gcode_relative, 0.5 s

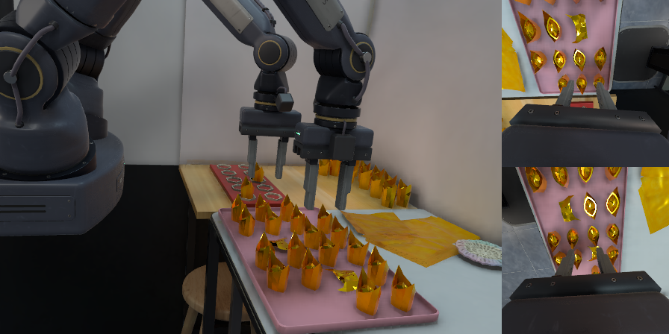R 493 -255 116, 0 0 -100, 100 -4 0, 42. L 447 -71 116, 0 0 -100, -99 12 0, 42. Base. Camera 201 -862 322, 26 94 -24, 97 -25 8

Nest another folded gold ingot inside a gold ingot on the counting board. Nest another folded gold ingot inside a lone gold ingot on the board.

T1 G91 G1 X12.6 Y-88.0 Z-2.7 A0.1 B-0.2 C-0.8 S41.7
T2 G91 G1 X-29.2 Y-117.2 Z-2.6 A-0.1 B0.0 C-2.8 S42.4
